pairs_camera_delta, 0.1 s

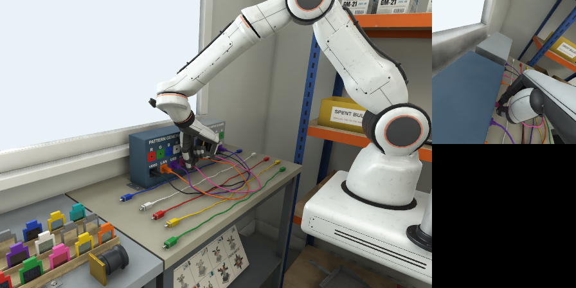R -83 70 997, -16 90 40, 71 -17 68, 0, tips 22 56 177, 28 77 180, 9 62 101, -14 57 90, -30 56 82. Base. Camera 427, 6 -95 -30

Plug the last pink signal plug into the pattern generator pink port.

position x=-1 y=-1 z=+0 rotation rx=+0.1 ry=-0.1 rz=+0.1 thumb thumb_x=+2 thumb_y=+25 thumb_z=-11 index index_x=+0 index_y=-28 index_z=-12 middle middle_x=+0 middle_y=+0 middle_z=-4 ring ring_x=+0 ring_y=+0 ring_z=-4 little little_x=+1 little_y=+1 little_z=-4 | base forward=+0 left=+0 turn_left=+0.0
